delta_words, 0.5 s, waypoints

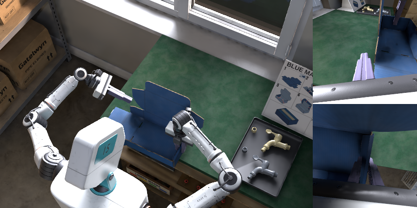R 46 1758 851, -1 100 0, 88 1 -48, 19. L -192 1756 1110, 84 47 -26, -20 -19 -96, 0. Base. Camera 2549, -3 85 53, 100 3 0

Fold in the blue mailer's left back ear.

R down 1 tipnear 1 tipright 1 close 9 L right 31 down 13 near 29 tipnear 5 ccw 12 tipleft 7 open 1 B500500500
